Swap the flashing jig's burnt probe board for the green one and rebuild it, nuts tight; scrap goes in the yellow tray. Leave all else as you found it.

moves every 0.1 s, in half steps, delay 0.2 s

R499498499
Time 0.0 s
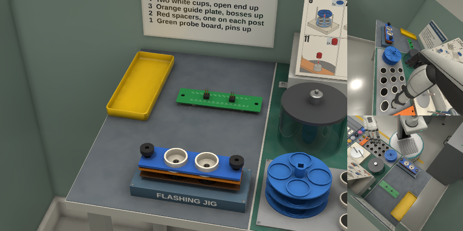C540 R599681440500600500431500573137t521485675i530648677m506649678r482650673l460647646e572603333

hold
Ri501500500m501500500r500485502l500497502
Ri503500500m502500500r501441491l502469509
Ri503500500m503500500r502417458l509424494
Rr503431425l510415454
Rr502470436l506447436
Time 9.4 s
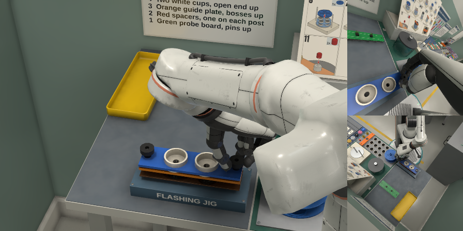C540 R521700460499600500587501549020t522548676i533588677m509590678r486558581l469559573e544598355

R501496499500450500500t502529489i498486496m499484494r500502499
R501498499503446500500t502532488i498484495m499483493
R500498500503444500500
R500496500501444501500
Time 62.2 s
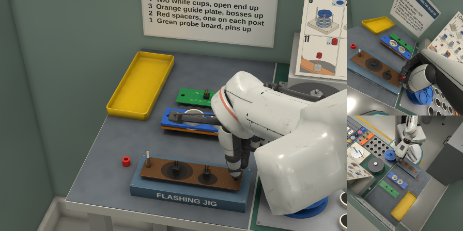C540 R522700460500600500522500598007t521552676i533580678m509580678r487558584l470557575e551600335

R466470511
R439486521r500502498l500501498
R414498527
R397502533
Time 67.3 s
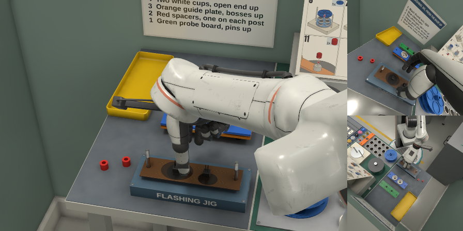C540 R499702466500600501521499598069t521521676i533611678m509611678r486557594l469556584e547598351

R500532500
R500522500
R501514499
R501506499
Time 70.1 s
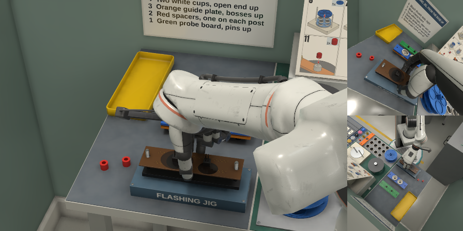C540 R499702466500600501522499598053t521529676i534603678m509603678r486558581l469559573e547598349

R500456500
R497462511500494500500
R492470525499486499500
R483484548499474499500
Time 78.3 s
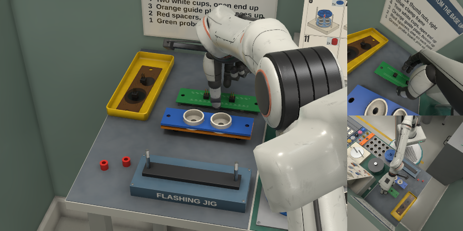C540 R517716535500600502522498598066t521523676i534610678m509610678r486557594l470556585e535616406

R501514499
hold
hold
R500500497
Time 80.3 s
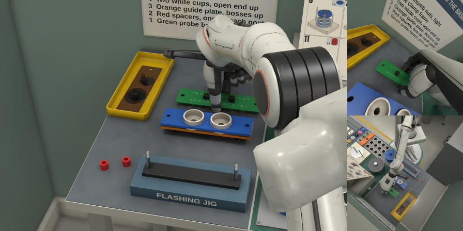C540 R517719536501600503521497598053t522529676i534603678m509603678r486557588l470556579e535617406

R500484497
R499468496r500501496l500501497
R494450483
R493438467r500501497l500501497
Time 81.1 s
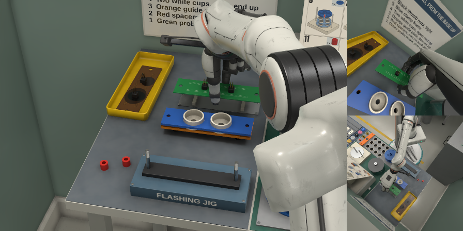C540 R515705527501600504521496598053t522529676i534603678m509603678r486560580l469559572e536608393

R474482404
R476482402
R476484402
R474486404
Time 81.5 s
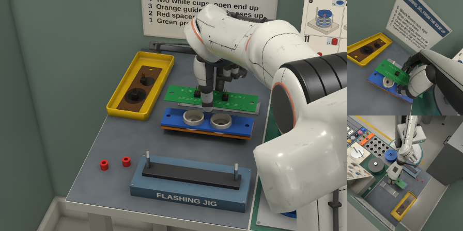C540 R510699508500600505521496598053t522529676i534603678m509603678r486560580l469559572e538602376

R474486407
R477490410
R480496421
R483502432
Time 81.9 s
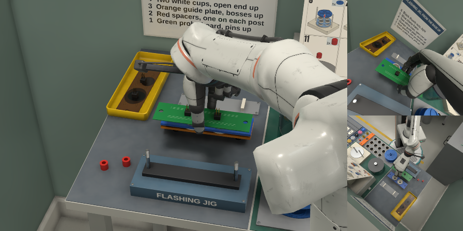C540 R505696488500600505521495598053t522529676i534603678m509603678r486560580l469559572e542599360

R484508439
R484510442
R486508449497500500500
R490506459
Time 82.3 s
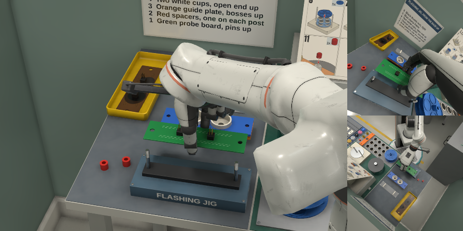C540 R501697473500600504521496598053t522529676i534603678m509603678r486560580l469559572e547598351

R494504477
hold
hold
hold
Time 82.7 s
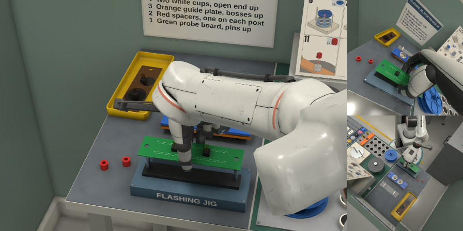C540 R499698465500600504521496598053t522529676i534603678m509603678r486560580l469559572e549599348

Rt499516497r500501499
hold
hold
hold
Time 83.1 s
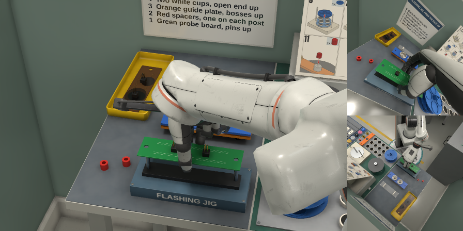C540 R499698466500600503521497598053t521529676i534603678m509603678r486561580l469559572e548599348

hold
R501502499
R503508500500498500500
R503512500t502516498
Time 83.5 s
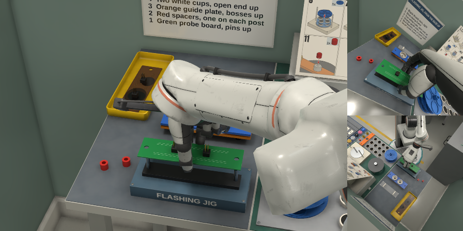C540 R499698465500600503521497598053t520529676i534603678m509603678r486561579l469559572e548599348

R501512499
R500506500
hold
hold
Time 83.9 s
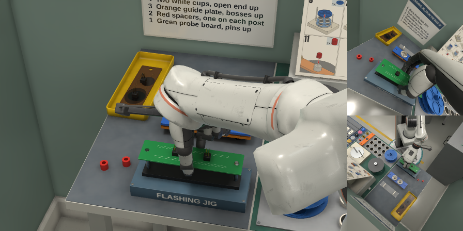C540 R499701465500600503520497598053t521529677i534603678m509603678r486561579l469559572e548598349

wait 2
R501494499
R501488499
R500486500
R500488500
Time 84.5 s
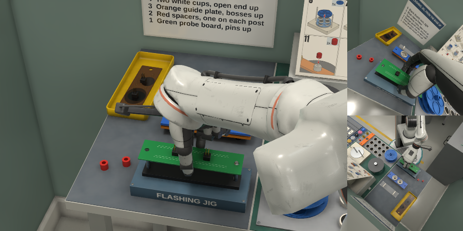C540 R499699465500600503521497598053t521529677i534603678m509603678r486561579l469559572e548599348

R500490500
hold
hold
hold
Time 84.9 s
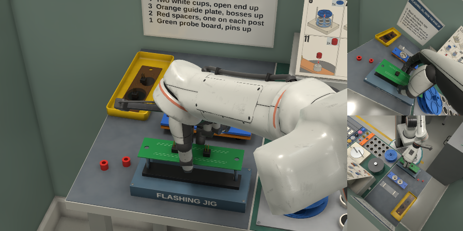C540 R499698465500600503521497598053t521529677i534603678m509603678r486561579l469559572e549599348

hold
hold
hold
R503500500
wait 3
R501502501500502500500
R500508503500504500500
R499512501
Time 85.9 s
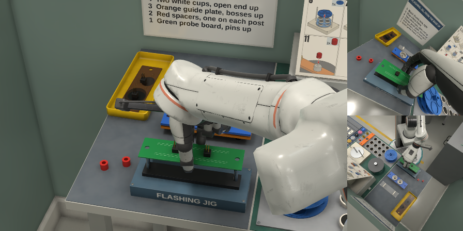C540 R499698466500600503521497598053t521529677i534603678m509603678r486561579l469559572e548599348

R500514500t503517497i500492499m499492498
R501508499
hold
hold
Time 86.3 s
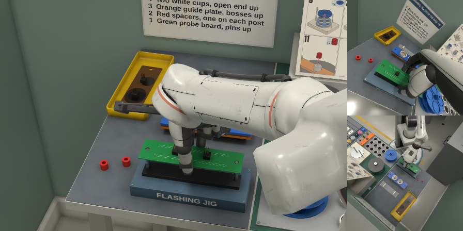C540 R499701466500600503522497597053t521529677i534603678m509603678r486561579l469559572e547598349

hold
hold
R500506500
R500514500
R501518499
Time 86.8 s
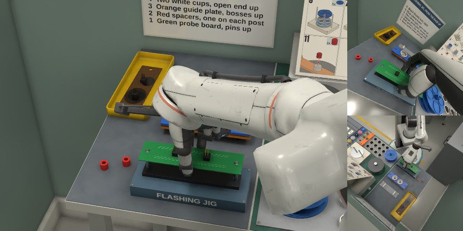C540 R499701466500600503522497597053t522529677i534603678m509603678r486561579l469559572e547598349

R501518499
R501510501
R501502504
R500498503
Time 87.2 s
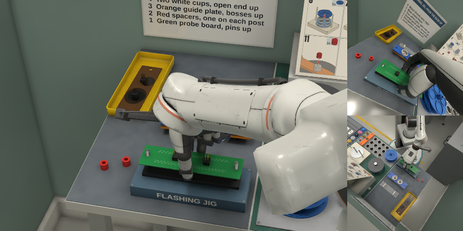C540 R499705466500600503522497597053t522529677i534603678m509603678r486561579l469559572e547598351

R497498500
R497498497
R500500494
R501500496
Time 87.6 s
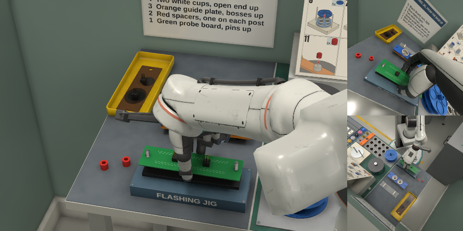C540 R499705466500600503522497597053t521528677i534602678m508603678r486561579l469559572e546598351

R504498499
R506498500
R506498503
R501498504
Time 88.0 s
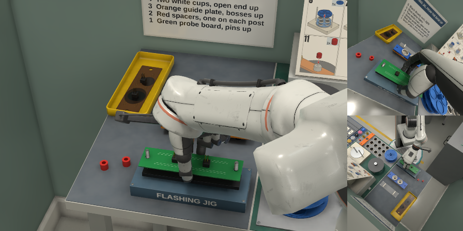C540 R499705466500600503522497597053t521528677i534603678m508603678r486561579l469559572e547598350

R499500504t500517497m500493498
R499500501
R499502499
R500504497
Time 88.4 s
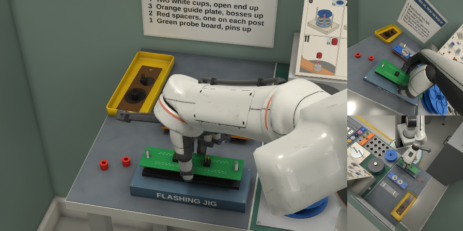C540 R499705466500600503522497597053t521528677i534602678m509602678r486561579l469559572e546598351

R501506499
hold
hold
hold
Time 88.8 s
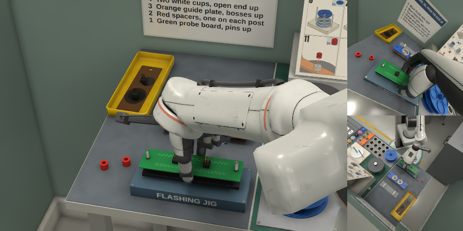C540 R499706466500600503522497597053t521528677i534602678m509603678r486561579l469559572e546598351

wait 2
R500512500
R500524500
R500528500
R501522499
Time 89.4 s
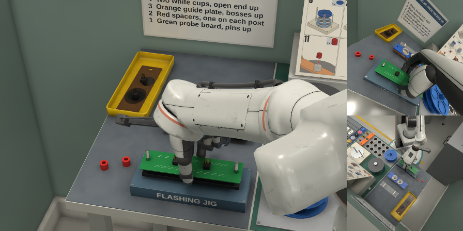C540 R499709466500600503522497597053t521528677i534602678m509603678r486561579l469559572e545598353

R501512499
hold
hold
Rt502517497
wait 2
